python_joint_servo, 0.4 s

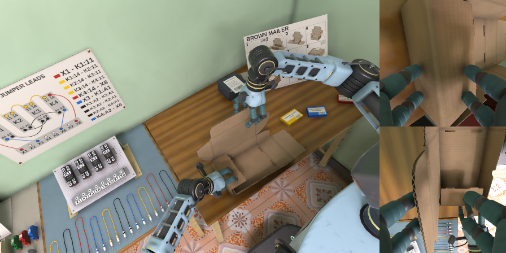R joints 93 27 -70 90 -83 100 69, 479 -49 269, 2 21 -98, -100 6 -1, 48, tips 19 -32 131, 19 32 131, -19 32 131, -19 -32 131. L joints 66 68 -86 123 -83 44 -54, 401 106 70, 10 -66 -75, -16 -75 64, 48, tips 19 32 131, 19 -32 131, -19 -32 131, -19 32 131. Torso joints 659. Base. Camera 105 281 888, 59 -18 -79, -50 -85 -18
right.servo_j([1.630, 0.474, -1.220, 1.575, -1.440, 1.750, 1.201])
right.gripper.move(0.048)
right.move_thumb(0.019, -0.032, 0.131)
right.move_index(0.019, 0.032, 0.131)
right.move_middle(-0.019, 0.032, 0.131)
right.move_ring(-0.019, -0.032, 0.131)
left.servo_j([1.154, 1.195, -1.495, 2.149, -1.451, 0.765, -0.935])
left.gripper.move(0.048)
left.move_thumb(0.019, 0.032, 0.131)
left.move_index(0.019, -0.032, 0.131)
left.move_middle(-0.019, -0.032, 0.131)
left.move_ring(-0.019, 0.032, 0.131)
torso.move(0.659)
base.move(0.000, 0.000, 0.000)

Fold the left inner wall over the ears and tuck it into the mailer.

right.servo_j([1.626, 0.483, -1.215, 1.609, -1.427, 1.754, 1.226])
right.move_index(0.019, 0.033, 0.131)
left.servo_j([1.185, 1.161, -1.511, 2.165, -1.570, 0.813, -0.805])
left.move_ring(-0.019, 0.027, 0.131)
